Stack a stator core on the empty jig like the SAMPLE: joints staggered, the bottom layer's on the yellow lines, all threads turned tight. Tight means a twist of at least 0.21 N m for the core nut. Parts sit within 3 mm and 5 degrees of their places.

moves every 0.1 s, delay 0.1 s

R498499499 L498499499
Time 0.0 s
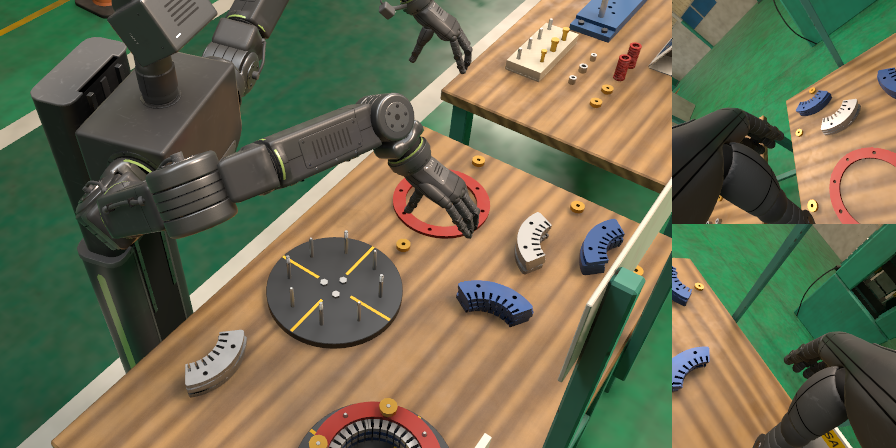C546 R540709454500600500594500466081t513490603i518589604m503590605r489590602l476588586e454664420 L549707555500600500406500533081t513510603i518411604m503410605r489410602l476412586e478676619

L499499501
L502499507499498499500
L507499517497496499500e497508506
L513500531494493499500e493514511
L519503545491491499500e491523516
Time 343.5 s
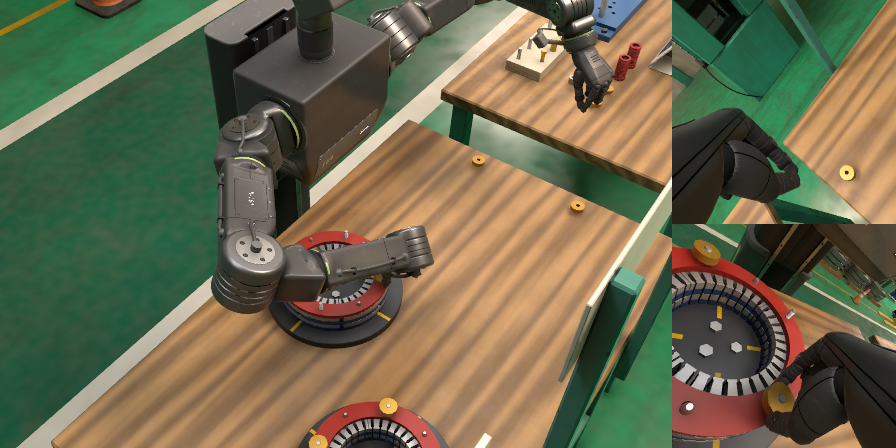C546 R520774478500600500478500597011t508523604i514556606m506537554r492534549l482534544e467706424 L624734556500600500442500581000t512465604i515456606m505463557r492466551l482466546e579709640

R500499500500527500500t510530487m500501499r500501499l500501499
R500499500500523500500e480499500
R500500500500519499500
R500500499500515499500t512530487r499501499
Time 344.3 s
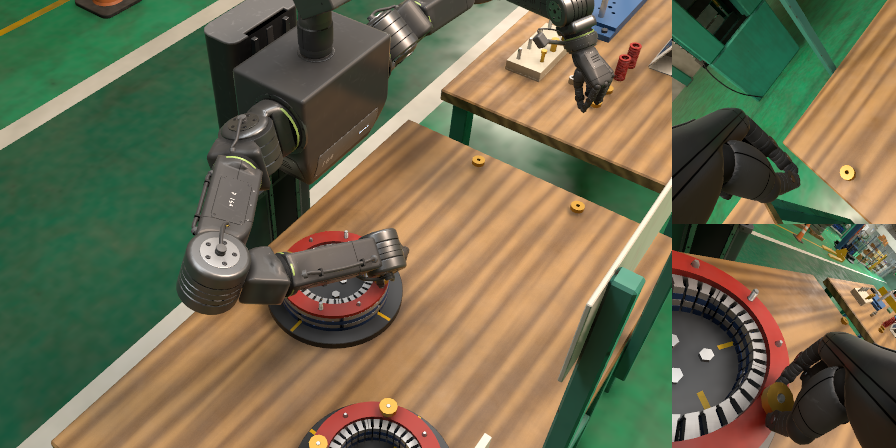C546 R521774478500600500523500597012t509523604i515556606m506538553r491536547l482535543e455707424 L624734556500600500442500581000t512465604i515456606m505463557r492466551l482466546e579709640

R499500499500512499500t512530487i504469485
R499500499500510500500
R499499500500508500500 Li500503499
R500499499499506500500t513531486
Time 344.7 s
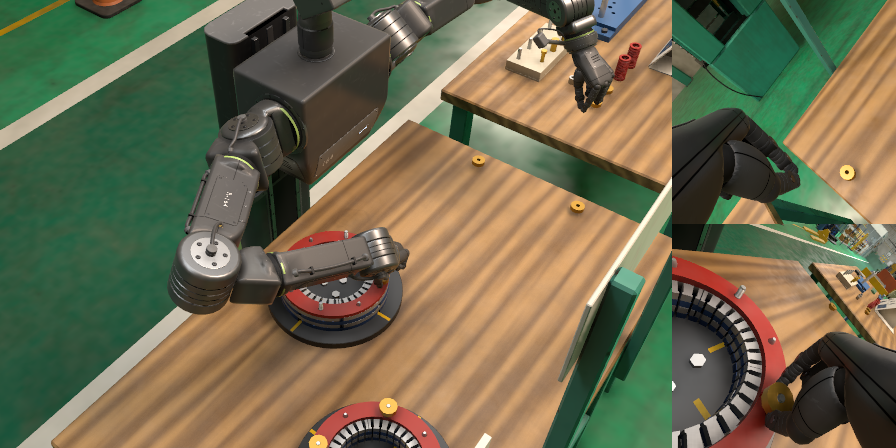C546 R520774478500600500535500594012t509522604i514556605m506538553r491536547l482535543e452707424 L624734556500600500442500581000t512465604i515456606m505463557r492466551l482466546e579709640

R500500499499505500500e498496500
R499500499500505499500
R499500499500505500500
R498500499500505500500
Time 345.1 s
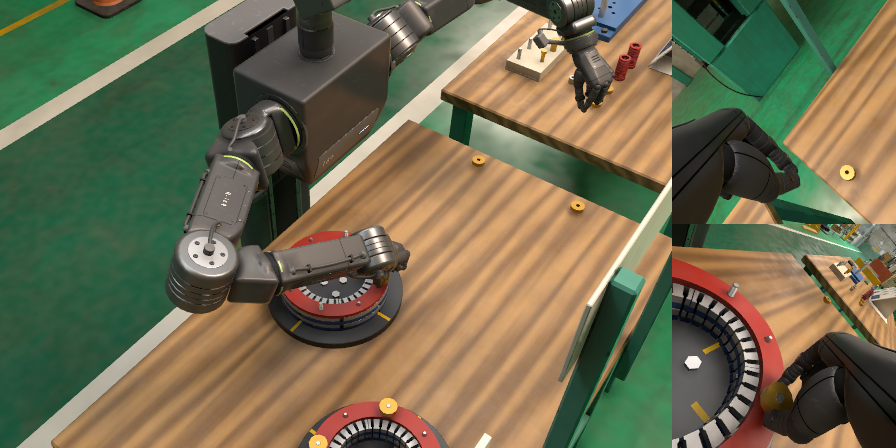C546 R521774478500600500541500591012t511522604i513556605m506538553r491536547l482535543e451706424 L624734556500600500442500581000t512465604i515456606m505463557r492466551l482466546e579709640

R499500499500505500500
hold
R498500499500504500500
R498500499499505500500
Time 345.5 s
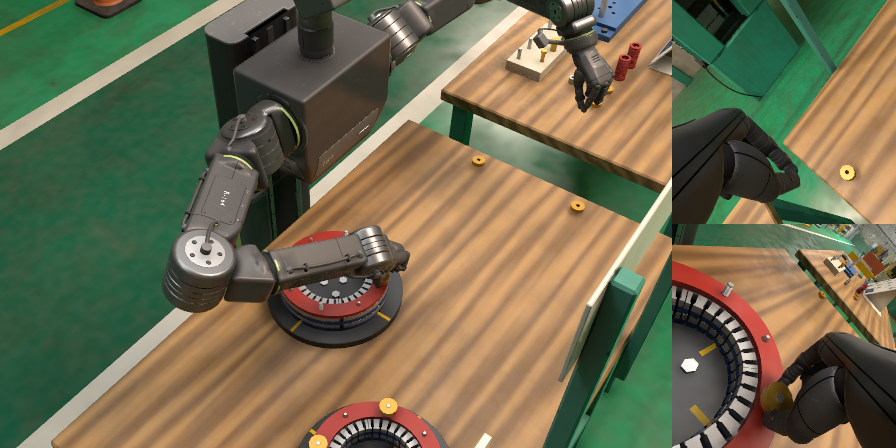C546 R521774478500600500545500589012t511522604i513556605m506538553r491536547l482535543e450706424 L624734556500600500442500581000t512465604i515456606m505463557r492466551l482466546e579709640

R498500499499505500500
R499500499499505500500
R499500499500505500500t513531486
R498500499500505500500
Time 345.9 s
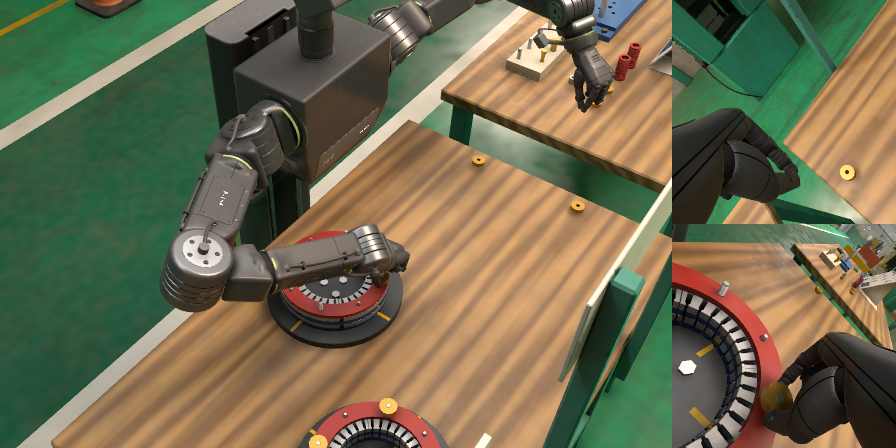C546 R521774478500600500549500587012t511522604i513556605m506538553r491536547l482535543e449706425 L625734556500600500442500581000t512465604i515456606m505463557r492466551l482466546e579709640

R498500499500505500500
R498500499500505500500
R498500499500506500500
R498500499500508500500
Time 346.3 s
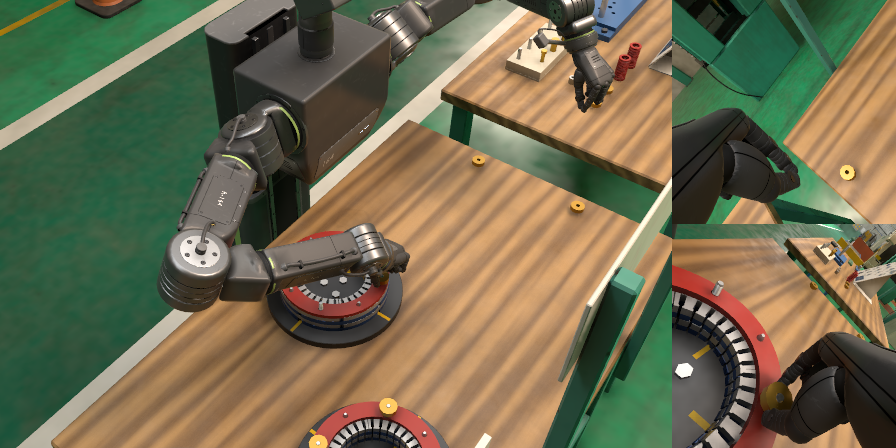C546 R521774478500600500553500585013t512522604i513556605m506538553r491536547l482535543e448707425 L625734556500600500442500581000t512465604i515456606m505463557r492466551l482466546e579709640

R498500499500510500500e491505501
R498499499500509500500
R498500499499507500500e494508501
R498500499499506500500
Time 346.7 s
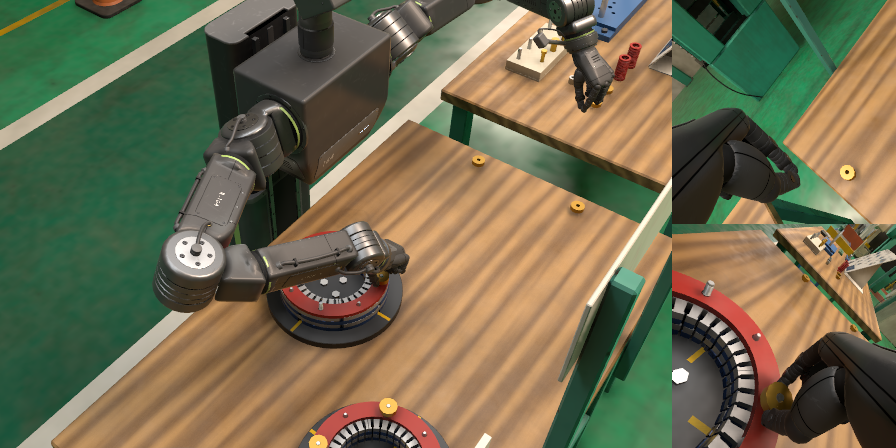C546 R521774478500600501560500580013t512522604i513556605m506538553r491536547l482535543e446708425 L624734556500600500442500581000t512465604i515456606m505463557r492466551l482466546e579709640

R499500499499506500500
R499500499500505500500
R499500499500506499500
R498500499500508499500
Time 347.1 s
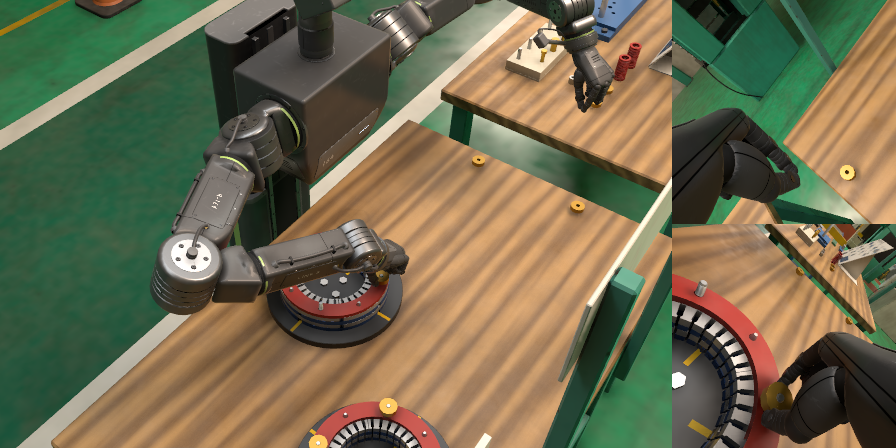C546 R521774478499600500565500576013t512522604i513556605m506538553r491536547l482535543e445709425 L624734556500600500442500581000t512465604i515456606m505463557r492466551l482466546e579709640

R498500499500510500500
hold
hold
hold
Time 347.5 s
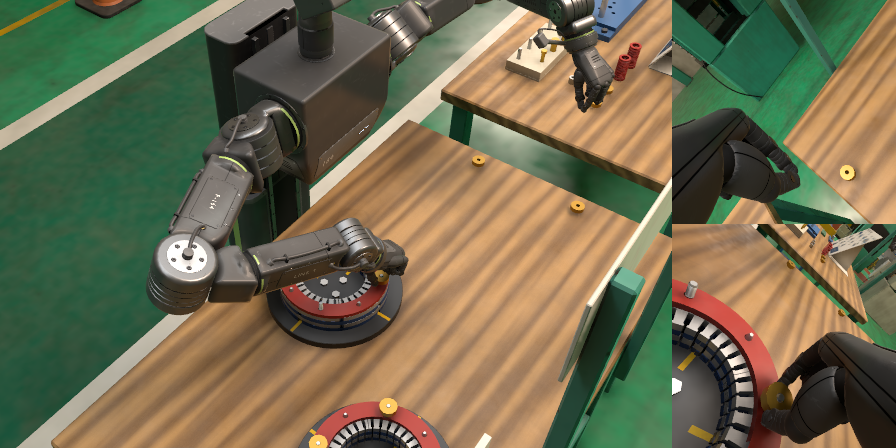C546 R521774478500600500570500571013t512522604i513556605m506538553r491536547l482535543e443710426 L624734556500600500442500581000t512465604i515456606m505463557r492466551l482466546e579709640

hold
Rt511529489i504471487
Rt506514496i501487496
Rt500499500i499500500
Rt500499500i499501500
Rt501498500i500501500
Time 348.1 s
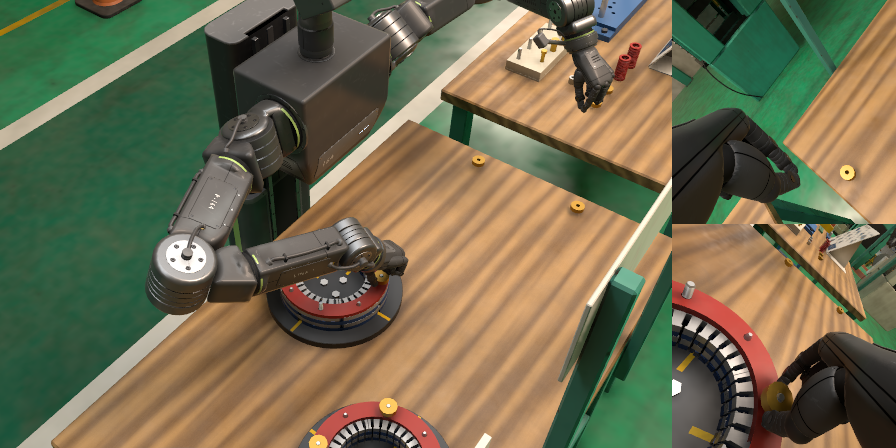C546 R521774478500600500572500570015t511521604i513558606m506538553r491536547l482535543e443710426 L624734556500600500442500581000t512465604i515456606m505463557r492466551l482466546e579709640

Rt501498500i500501500
Rt500496500i500502500
R499499500t500492500i499508499m500499504r500499504l500500501
Ri499510499m500498506r500499503l500498505
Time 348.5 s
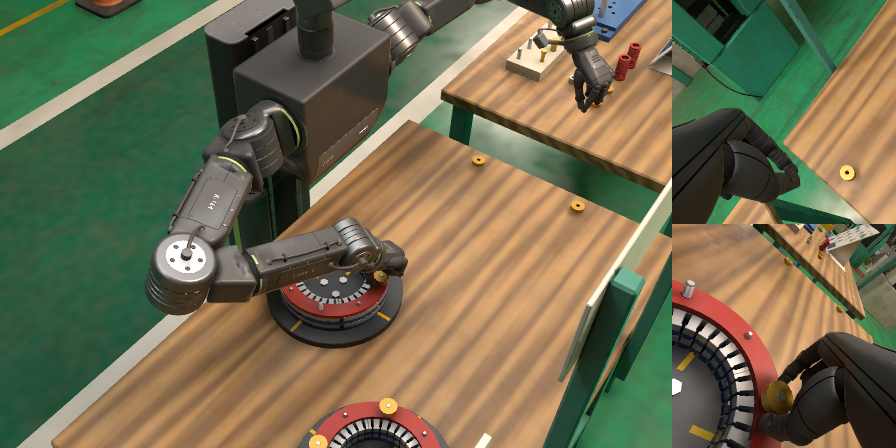C546 R521774477500600500572500569020t512517604i513561606m506538553r491536547l482535543e443710426 L624734556500600500442500581000t512465604i515456606m505463557r492466551l482466546e579709640

Ri500505499m500499506r500498505l500499503
Rm500500505r500500503
Ri500498500r500501503l501499502
Rm500500502r500500502l501499503
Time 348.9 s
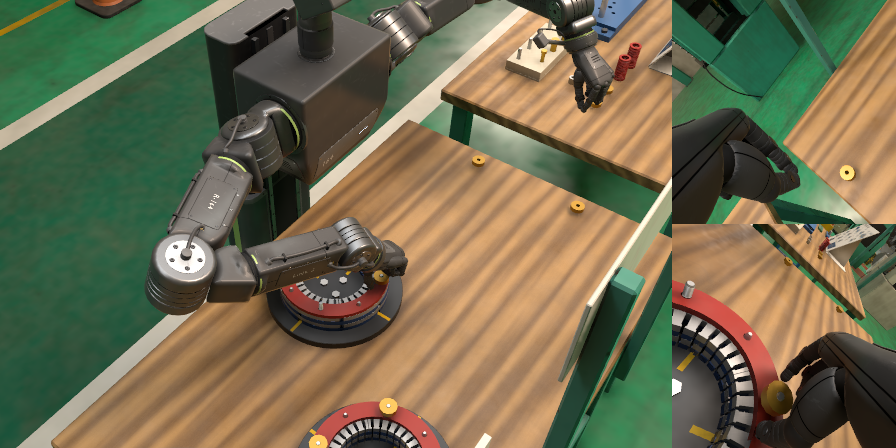C546 R521774477500600500572500569028t512512604i513568605m506537560r491535552l481534547e443710426 L624734556500600500442500581000t512465604i515456606m505463557r492466551l482466546e579709640

R499500500500488500500
R499500500500472500500m500500501r500500501
R499500500500457500500r500500501l500500501
R500500501500449500500
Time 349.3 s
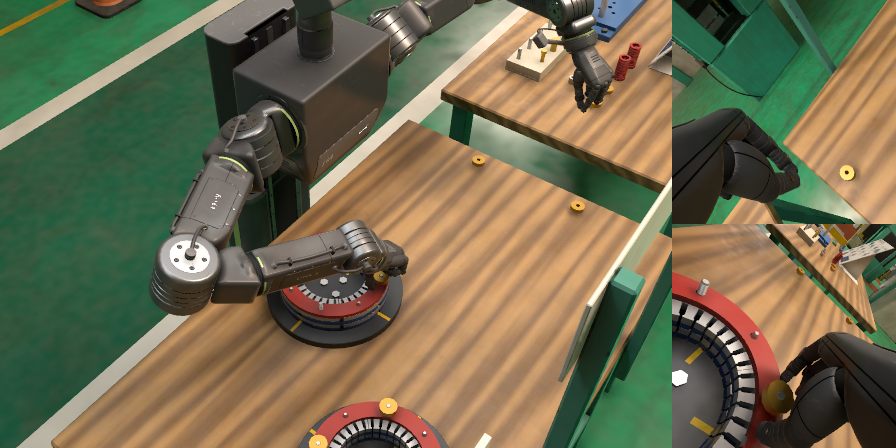C546 R520774477499600500564501577028t512511604i513567605m506537562r491535554l482533549e445709425 L624734556500600500442500581000t512465604i515456606m505463557r492466551l482466546e579709640

R500499501501446499500r500499501e544496495
R500499501501445499500
R499499501501445499500
R499499501500446500500
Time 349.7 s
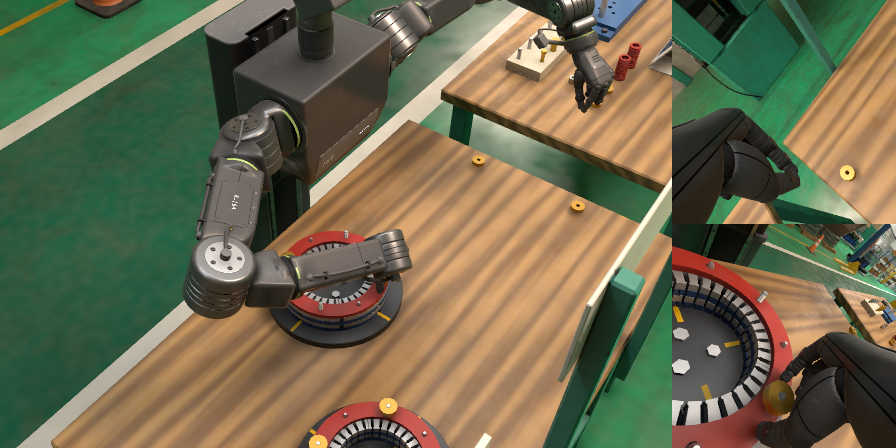C546 R521774477500600500512500599028t512511604i513567605m506537562r491534555l482532550e457708423 L624734556500600500442500581000t512465604i515456606m505463557r492466551l482466546e579709640

R499499501500458500500
R500499501500474500500
R499499501500489500500
R498500500 Lt500497498
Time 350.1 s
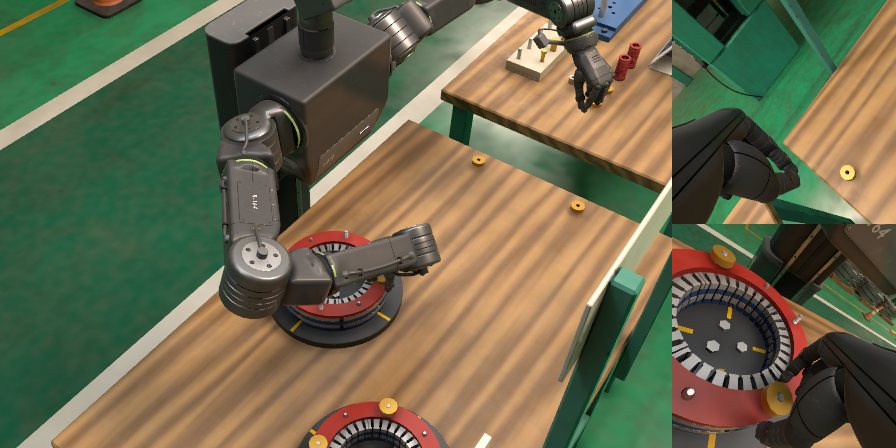C546 R521774478500600500463500593028t512511604i513567605m506537562r491534556l482532550e470709424 L625734556500600500442500581000t512465604i515456606m505463557r492466551l482466546e579709640

hold
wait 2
Rt501501500i500499500
R499500500500502500500t501505500i500495500
R500499500500505500500
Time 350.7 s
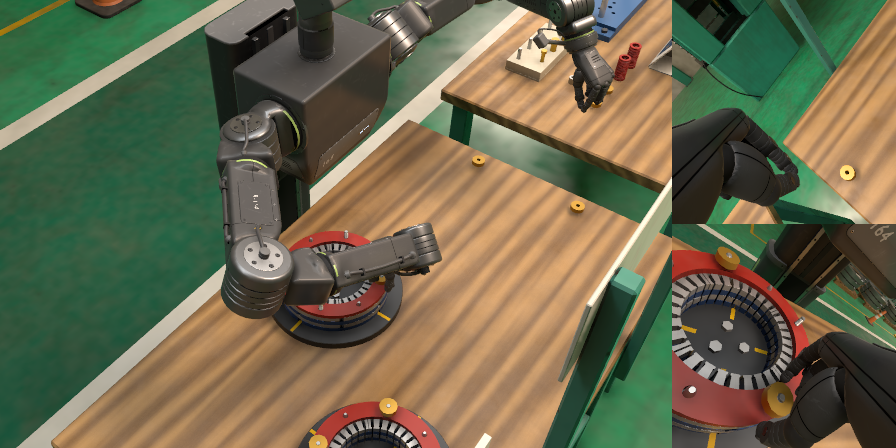C546 R521774478500600500460500592028t512511604i513566605m506537562r491534556l482532550e471709424 L624734556500600500442500581000t512465603i515456606m505463557r492466551l482466546e579709640

R500499500500507500500t500505500i500496500e497496500
R499499500500508500500t500504500i500496500
R499500500500507500500t500504500i500496500
Rt500504500i500496500
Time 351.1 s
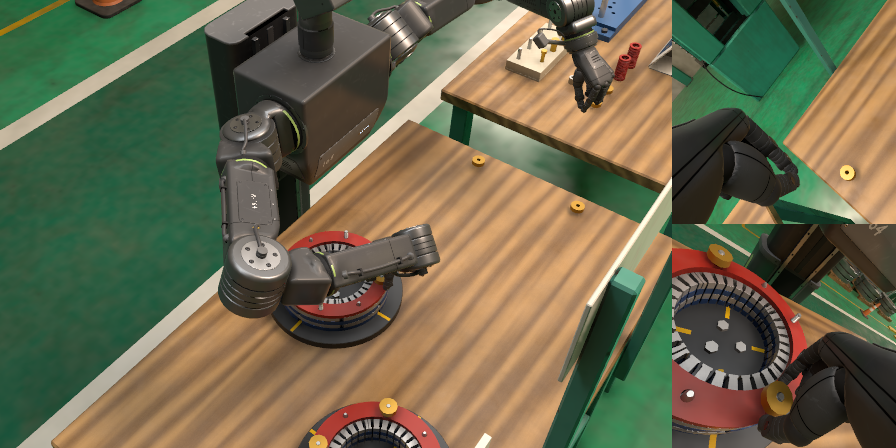C546 R521774477500600500466500594019t513517604i513561605m506537562r491534556l482532550e470708424 L624734556500600500442500581000t512465603i515456606m505463557r492466551l482466546e579709640

Rt500504500i500496500
Rt500504500i500501500
Rt500501500i500498500
Rt501513496i502485496m500500499r500500499l501501499
Rt502524491i504474490m500500497r500500497l501500498
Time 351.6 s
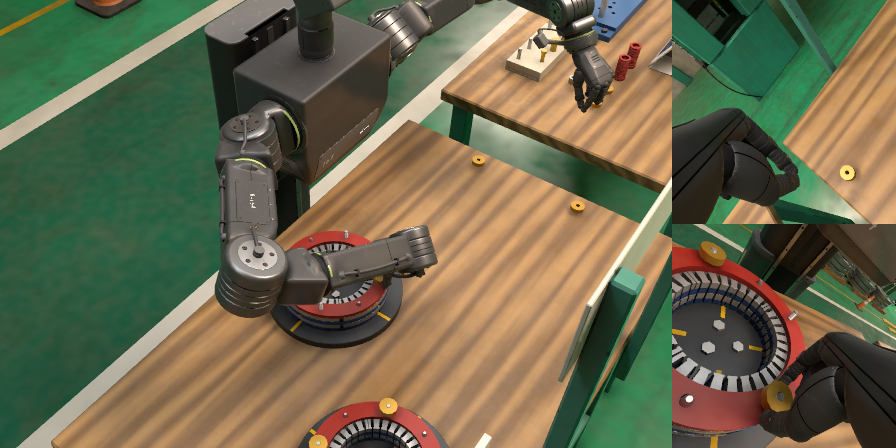C546 R521774477500600500469500595013t513522604i513558605m506537562r491534555l482533550e469708424 L624734556500600500442500581000t512465603i515456606m505463557r492466551l482466546e579709640

Rt503530488i505469486l501500498
R498499500500504499500m500500497l501500498
R498499500500510499500t502529488m500500497r500500498l501500498
R498499500500513499500r500500498l500500498
R499499500500513500500m500500497r500500498l500500498
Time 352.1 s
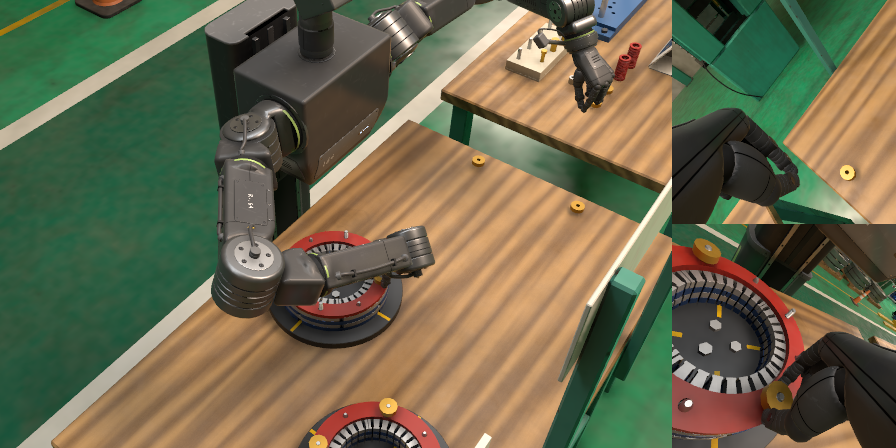C546 R521774478500600500473500596011t513523604i513557605m506537558r491534552l483533547e467708423 L624734556500600500442500581000t512465603i515456606m505463557r492466551l482466546e579709640

R499499500500512500500
R500499500500511500500t506530487m500500498r500500498l500501498
R500499500500510500500m500500498r500501498
R500499500500510500500
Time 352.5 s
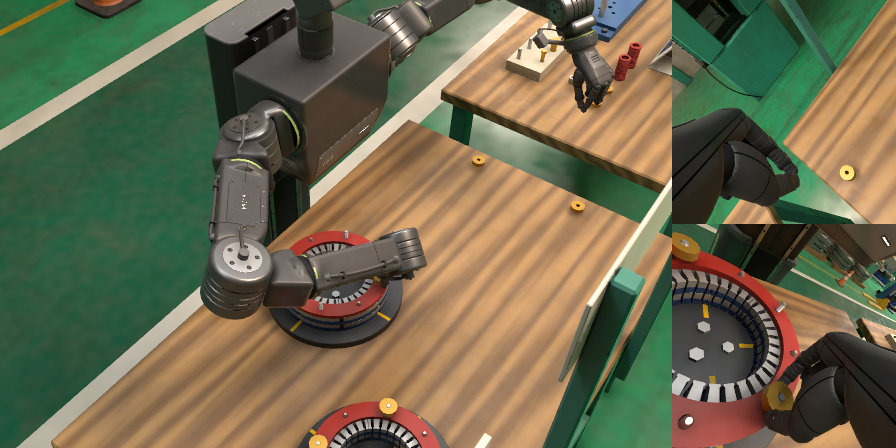C546 R521774477500600500488500599011t510523604i514557605m506537555r492534550l482534544e464709423 L624734556500600500442500581000t512465603i515456606m505463557r492466551l482466546e579709640

R500499500500510500500
R500499500500510500500t509529487m500501499r500501498l500501499
R500499500500510500500
R500499500500510499500 Lt501496500
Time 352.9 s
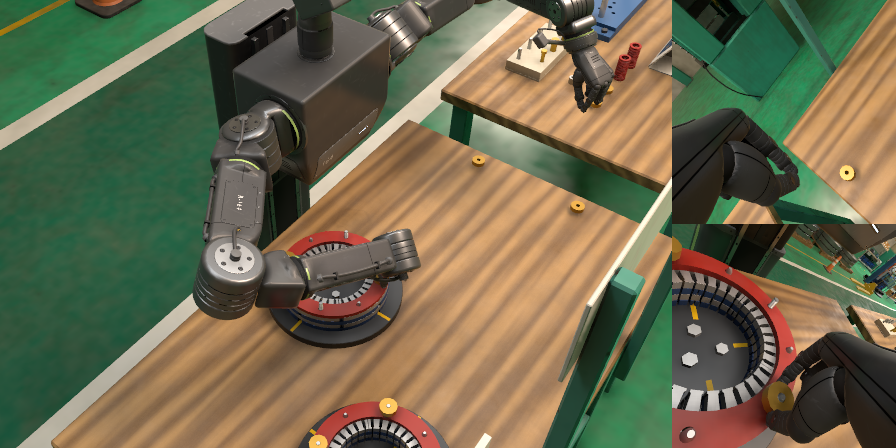C546 R521774477500600500499500600011t509524604i514557605m506537553r492535548l482534543e461709423 L624734556500600500442500581000t512465603i515456606m505463557r492466551l482466546e579709640

R500499500500510499500
R500499500500510499500t512529487r500501500 Lt501496499
R500499500500509500500 Li500504499
R500499500500507500500
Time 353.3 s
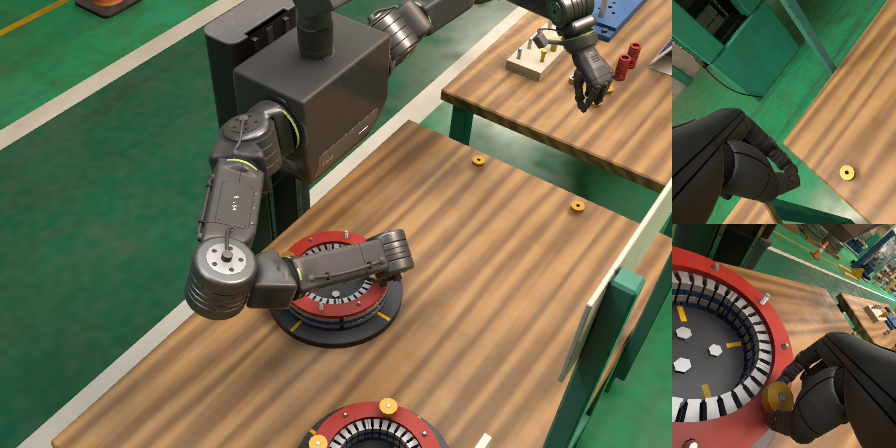C546 R521774477500600500508500600011t508524604i515557605m506538553r492535547l482535543e458709423 L624734556500600500442500581000t512465604i515456606m505463557r492466551l482466546e579709640

R500499500500505500500t513530487
R500499500500504500500
R500499500500504500500t514530487
R499499500500505500500
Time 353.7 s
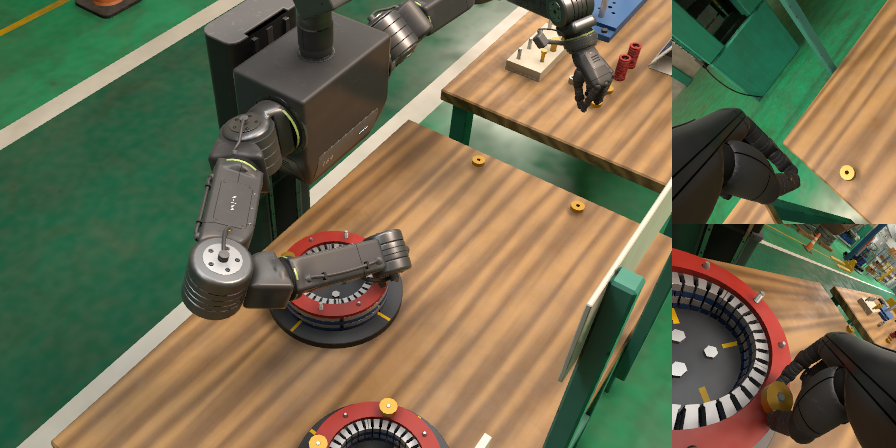C546 R521774478500600500514500599011t508523604i515557605m506538553r492536547l482535543e457709423 L624734556500600500442500581000t512465604i514457606m505463557r492466551l482466546e579709640

Rt515530486e496497500 Li501503499
R499499500500504499500
R499500500500504500500t516530486
R499499500500505500500
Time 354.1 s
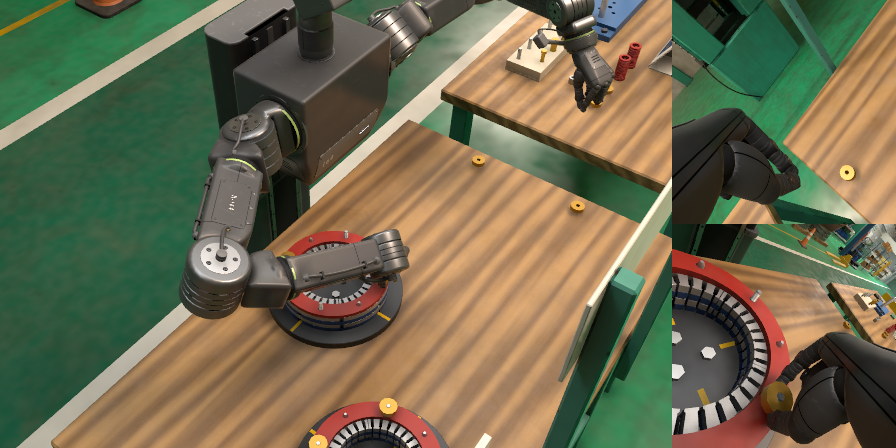C546 R521774478500600500517500598011t508523604i515557605m506538553r492536547l482535543e456709424 L624734556500600500442500581000t512466604i515457605m505463557r492466551l482466546e579709640

R499499500499505500500t517531486
Li500501499
R499500500500504500500t518531485 Lt500496498i500501499
R499500500500504500500
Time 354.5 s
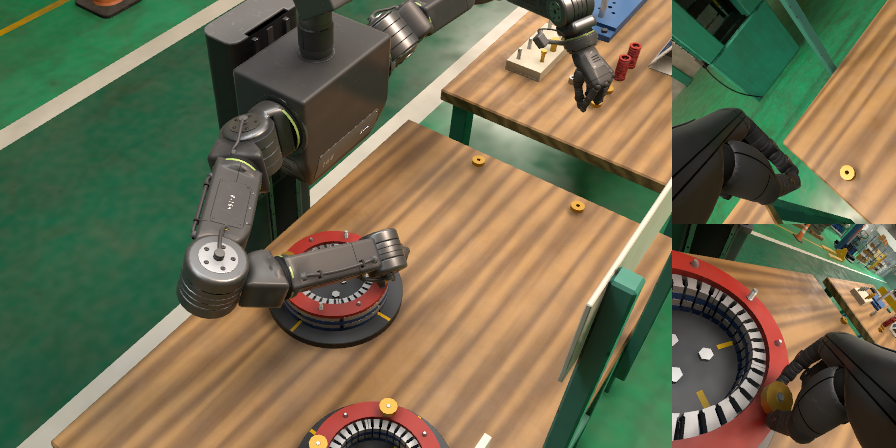C546 R521774478500600500521500598012t508523604i515557605m506538553r492536547l482535543e455709424 L624734556500600500442500581000t512466604i515458605m505463557r492466551l482466546e579709640

R499500500500505500500
R499499500500505499500
R499499500500505499500
R499500500500500500500
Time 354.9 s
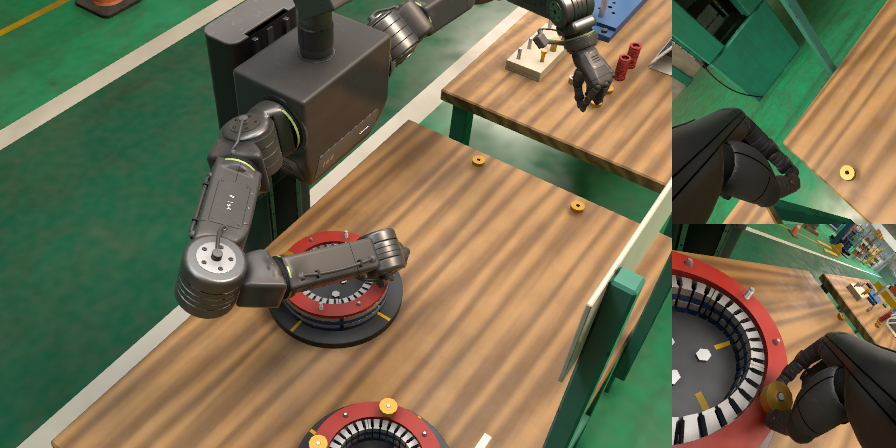C546 R521774478500600500525500597012t509523604i515557605m506538553r492536547l482535543e454709424 L624734556500600500442500581000t512467604i515458605m505463557r492466551l482466546e579709640

hold
hold
hold
hold
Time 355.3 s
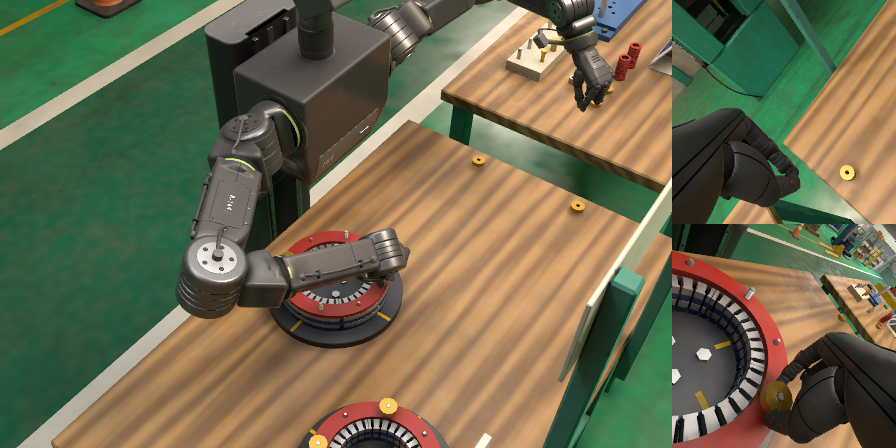C546 R521774478500600500524500597012t510523604i515557605m506538553r492536547l482535543e454709424 L624734556500600500442500581000t512467604i515458605m505463557r492466551l482466546e579709640

Rt513526490i502474490
Rt506510498i500490498
Rt500499500i501500500 Lt501496499
Ri501501500
Rt501499500i500502500 Li501500500
Rt501498500i500502500
Rt502494500i500504500m500500501r500500501l500500501 Lt500496498
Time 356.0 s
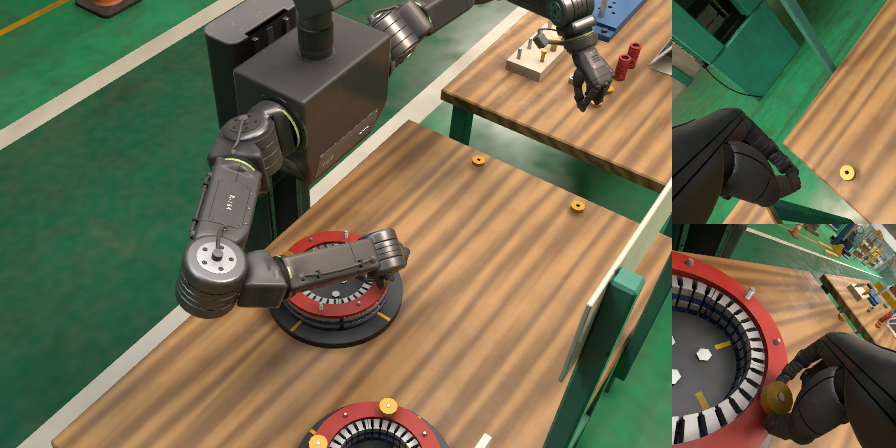C546 R521774478500600500524500597016t509521604i515560606m506538553r492536547l482535543e454709424 L624734556500600500442500581000t512467604i515458605m505463557r492466551l482466546e579709640

Rt503489500i499510500m500499504l500500502
Rt502492500i498508500m500500505r500498505l500499502
Rt502496500i498503500m500500505r500499504l501498504
Rm499500505r500500502l500499503
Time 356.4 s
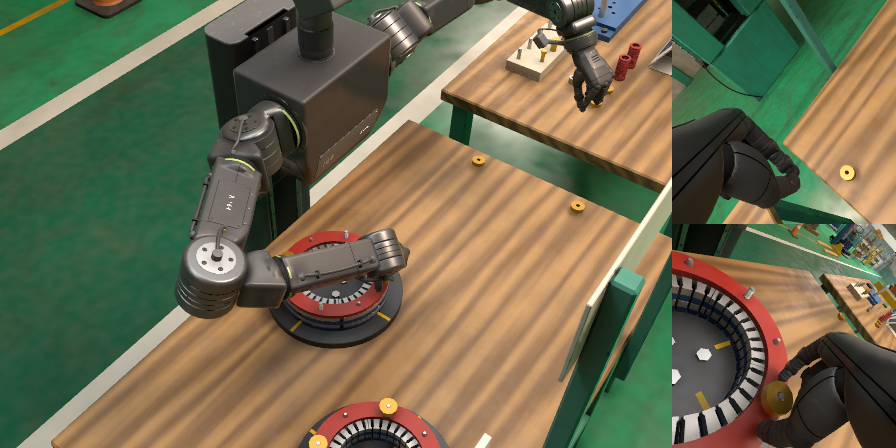C546 R521774478500600500525500597028t511512604i514568606m506537556r492535549l482534545e454709424 L624734556500600500442500581000t512467603i516458605m505463557r492466551l482466546e579709640

Rr500500502l500500503
R499498500m500499503l500500502
R499492500
R499484500m500500501r500500502
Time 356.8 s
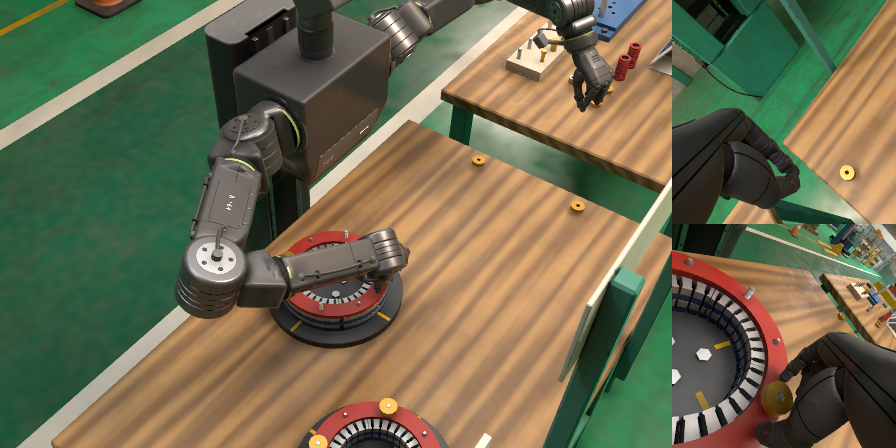C546 R521774477500600500525500597029t512511604i513568606m505537561r492535553l482533548e454709424 L624734556500600500442500581000t512467603i516458605m505463557r492466551l482466546e579709640

R503473498500502500500l501500501
R509465494500506500500
R524469486500514500500r500499501
R540479477500522500500e514487500
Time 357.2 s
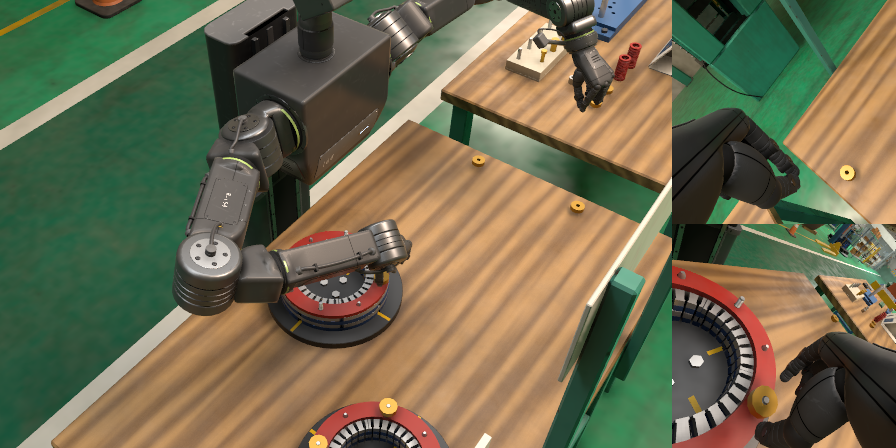C546 R522767477500600500527500596029t512511604i513568606m505537562r492534555l482533550e453707424 L624734556500600500442500581000t512467603i516458605m505463557r492466551l482466546e579709640

R555489468500530500500e522488499 Li500500499
R565495461500536499500e529488500 Li500500499
R571498457500539499500e535489501
R573499456500540499500e541489503
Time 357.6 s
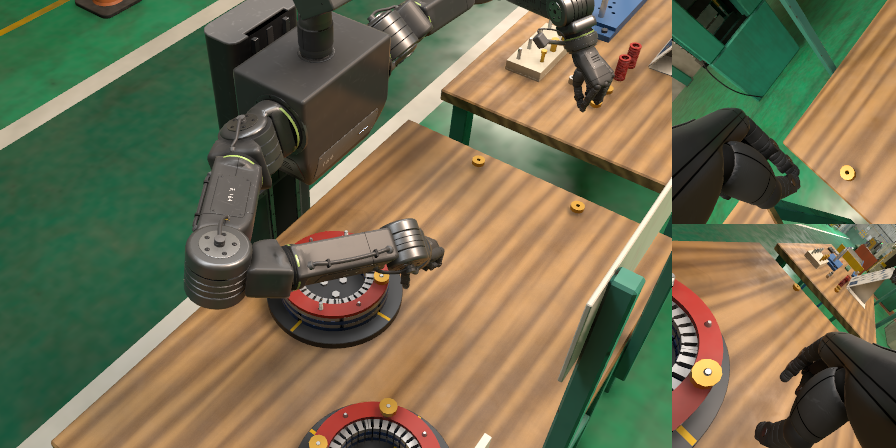C546 R537761468499600500553500585029t512511604i513568606m505537562r492534555l483533550e459703424 L624734556500600500442500581000t512467603i516459605m505463557r492466551l482466546e579709640

R573499456499541499500e544488505
R574499456499541499500e547486508 Li500499500
R574500456499541498500e552486512
R574504456499541498500e557486517
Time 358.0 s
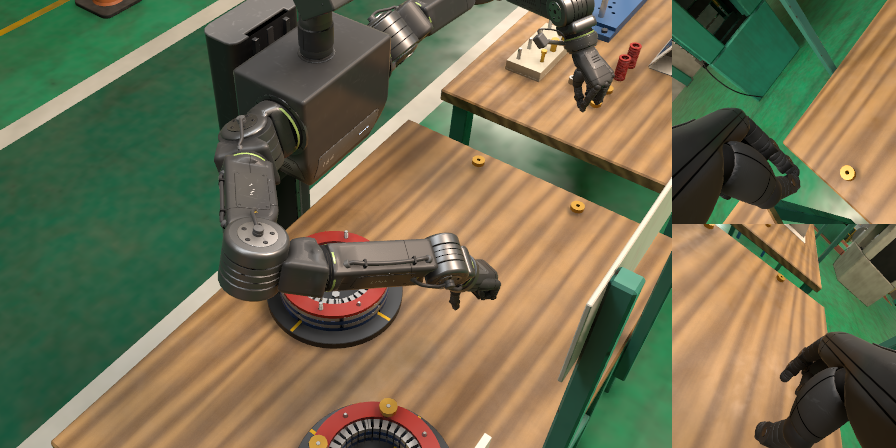C546 R561761454499600501584501553029t512511604i513567606m505537562r492534555l483533550e472699425 L624734556500600500442500581000t512467603i516459605m505463557r492466551l482466546e579709640

R574516456498541499500e564494522
R574529456498541499500
R571542458498540499500e569528529
R565550461498537498500e568542533
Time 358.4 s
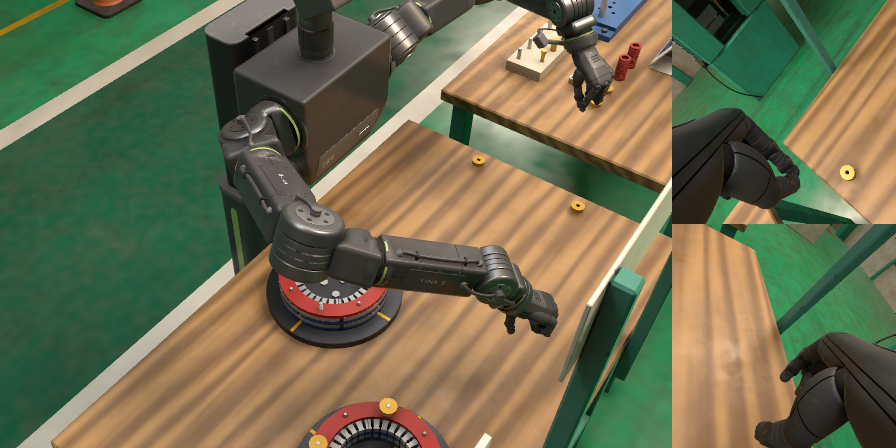C546 R585765439498600501599501511029t512511604i513567606m505537562r492534555l483533550e492697431 L624734556500600500442500581000t512467603i516459605m505463557r492466551l482466546e579709640

R551547469498530498500e556542533
R536538478498521498500
R520524487498512498500
R509512494
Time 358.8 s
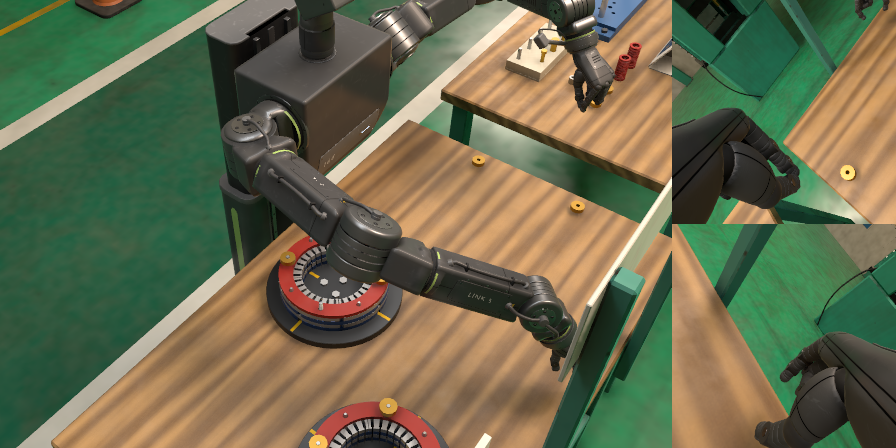C546 R603780428499600501597501476029t513511604i513567606m505537562r492534555l483533550e511709440 L625734556500600500442500581000t512467603i516459605m505463557r492466551l482466546e579709640

R502505497499503499500
hold
hold
hold
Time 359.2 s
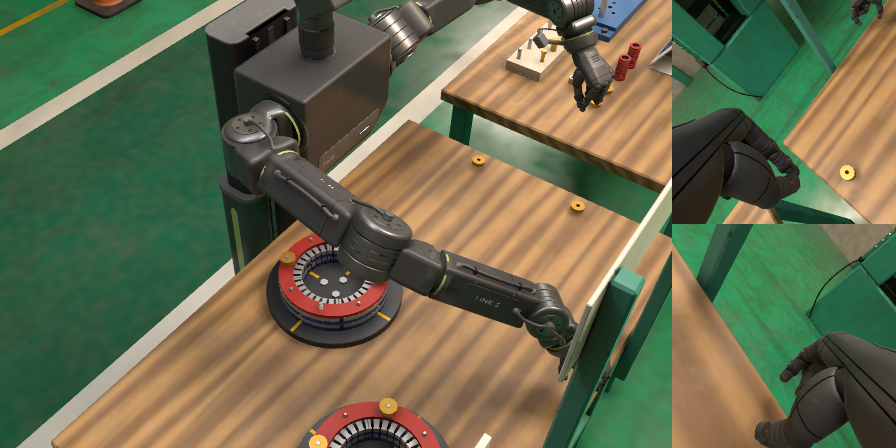C546 R606783427500600500596500471029t513511604i513567606m505537562r492534555l483533550e514713443 L624734556500600500442500581000t512467603i516458605m505463557r492466551l482466546e579709640

B497500500
B487500500
B471500500
B456500500
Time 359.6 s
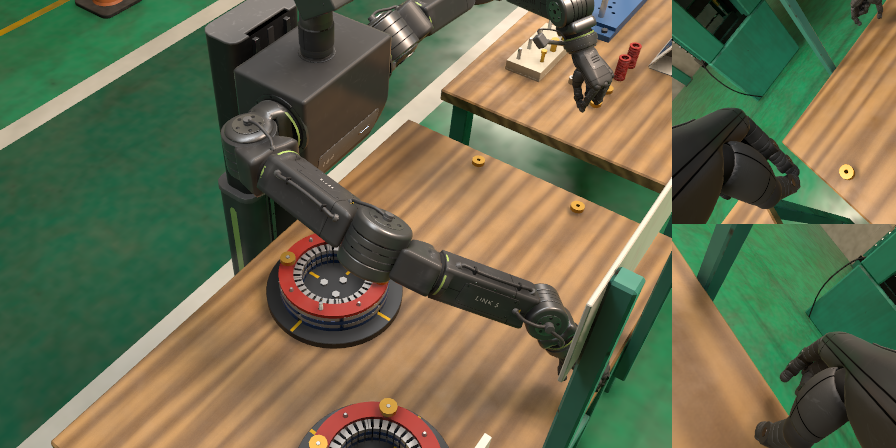C546 R605784427500600500596500470029t513511604i513567606m505537562r492534555l483533550e512712444 L624734556499600500442500581000t512467603i516458605m505463557r492466551l482466546e577709641

B446500500
B441500500
B442500500
B449500500
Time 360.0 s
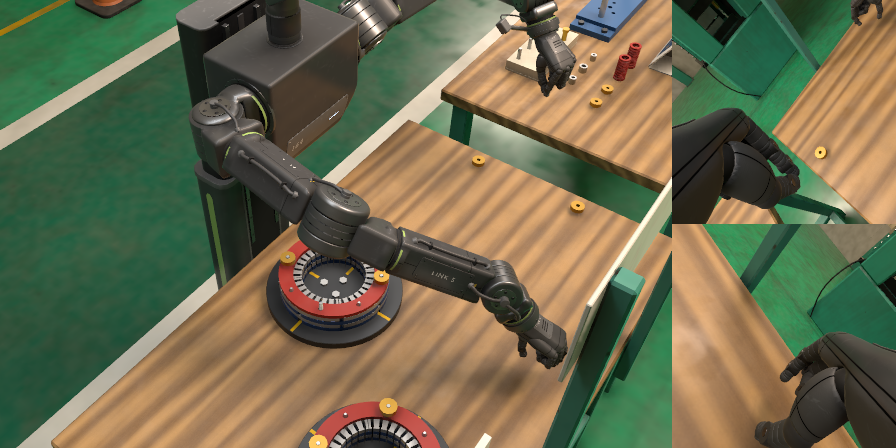C546 R590783439501600500596499470029t513511604i513567606m505537562r492534555l483533550e495712457 L608734568500600499442501581000t512467603i516458605m505463557r492466551l482466546e560709654

B461500500
B475500500
B489501502
B494505510
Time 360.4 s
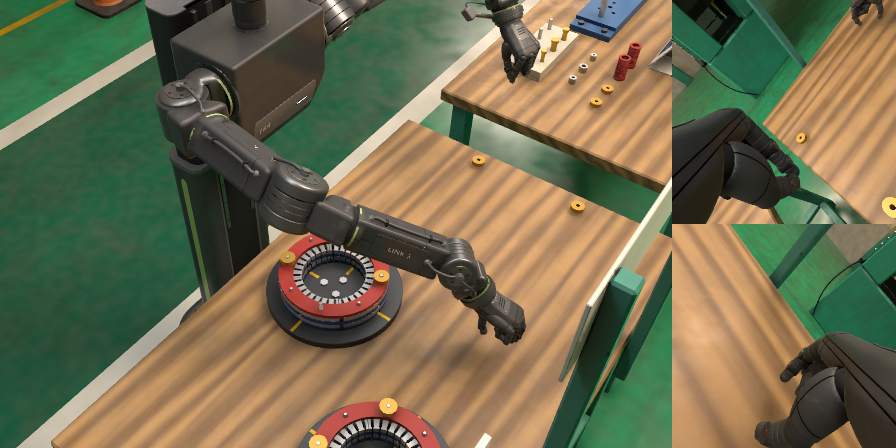C546 R573783451501600500595499470029t513511604i513567606m505537562r492534555l483533550e482713468 L592734581500600499442501581000t512467603i516458605m505463557r492466551l482466546e547709664

Li500499499 B489512525
B480519541
B471524555
B465529565
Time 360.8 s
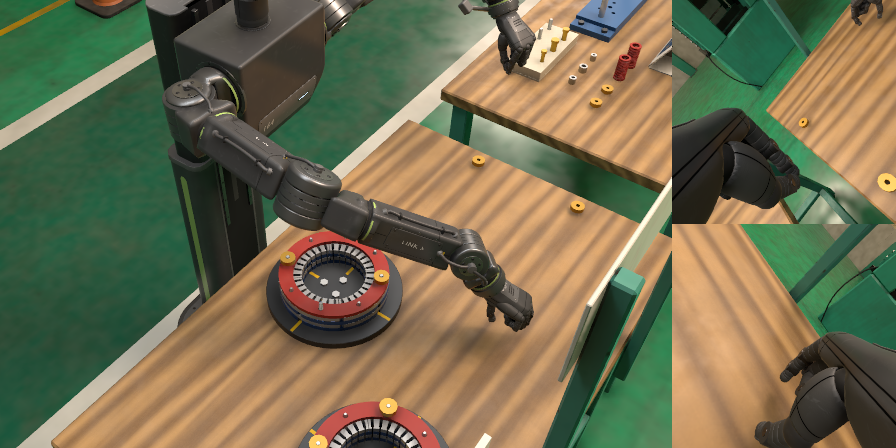C546 R582785464500600501597500477029t513511604i513567606m505537562r492534555l483533550e488712476 L592734594500600501437499577000t512467603i516458605m505463557r492466551l482466546e539709677

B461532571
B461533573
B462531572
B465529568
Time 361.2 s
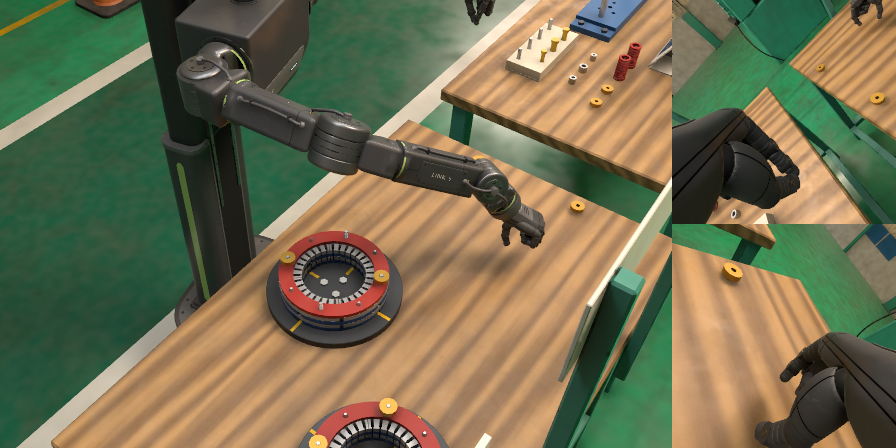C546 R595783514500600500600500497029t513511604i513567606m505537562r492534555l483533550e502712505 L579734644500600499423500563000t512467603i516458605m505463557r492466551l482466546e512709712

B469526559
B475521547
B483515532
B492507517
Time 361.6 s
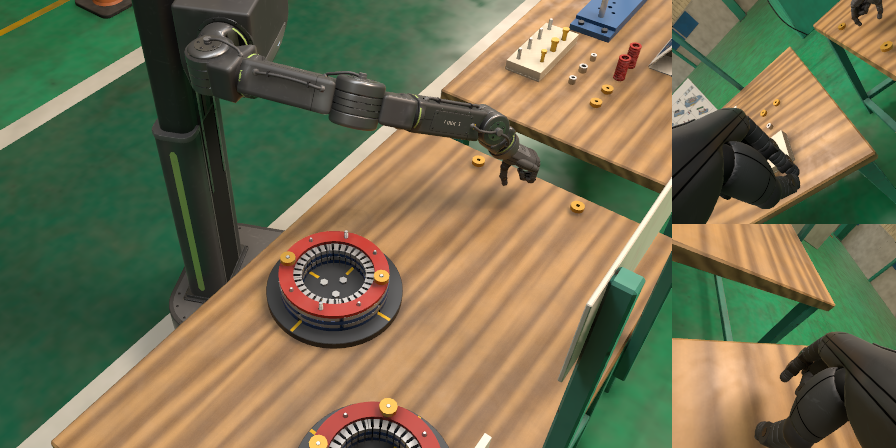C546 R599783554500600500599500513029t513511604i513567606m505537562r492534555l483533550e509713532 L562734679500600499413501550000t512467603i516458605m505463557r492466551l482466546e484709738

Li500500499 B502500505
Li500500499 B514493500
Li500499499 B527487499
B537481500
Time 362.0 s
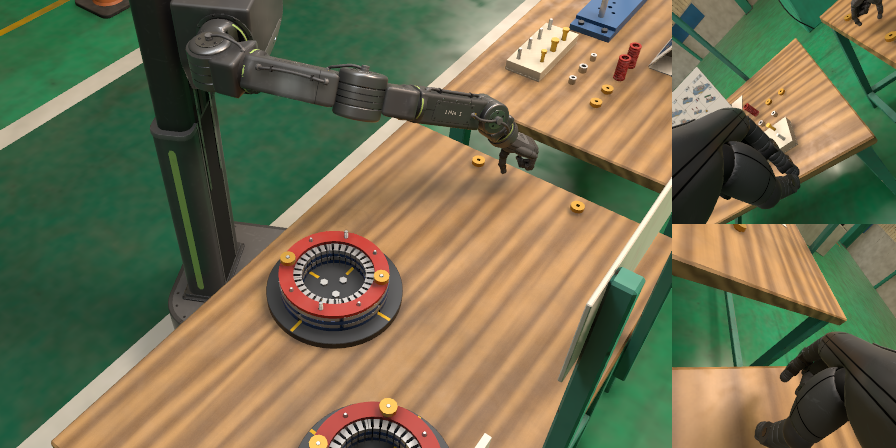C546 R601783563501600500599499517029t513511604i513567606m505537562r492534555l483533550e512713536 L559734686500600500411501546000t512467603i516459605m505463557r492466551l482466546e481708740

B544477500
B548476500
B548476500
B543478500
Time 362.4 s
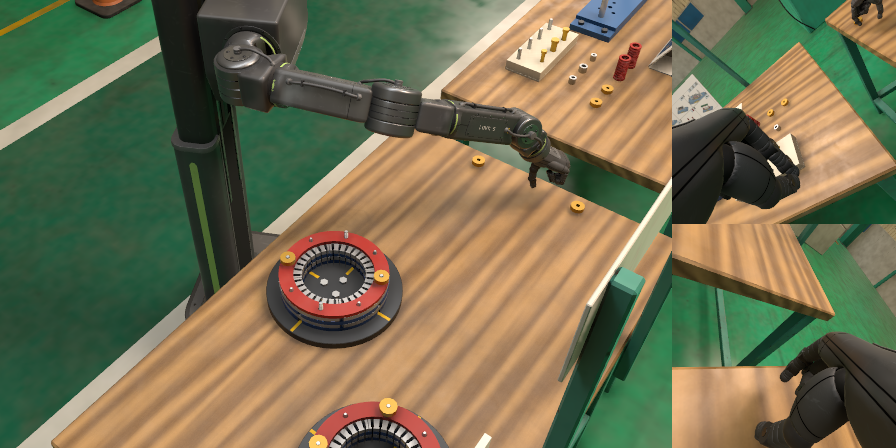C546 R617784551500600500599500517029t513511604i513567606m505537562r492534555l483533550e527713524 L575734674500600500411500546000t512467603i516459605m505463557r492466551l482466546e496708728

B535482500
B525488500
B513494500
hold
